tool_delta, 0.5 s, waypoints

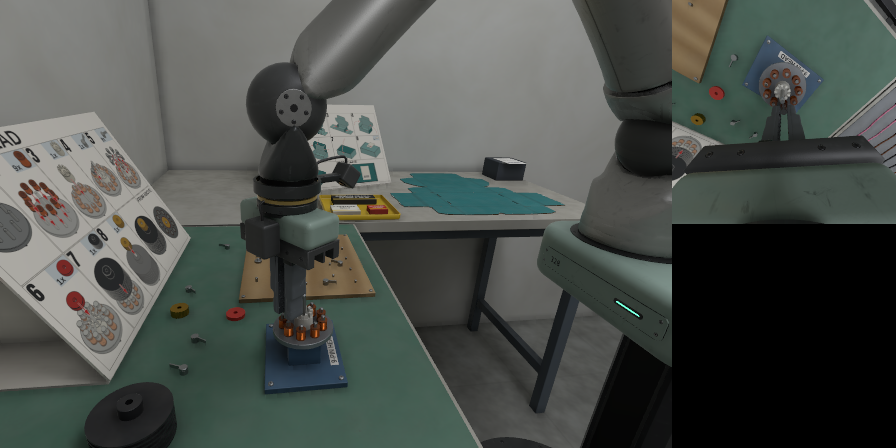R -46 245 377, 0 100 0, 75 0 -66, 9. Base. Camera 1133, 1 35 94, 100 -4 0

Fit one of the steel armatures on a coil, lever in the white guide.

R500500508500500503498
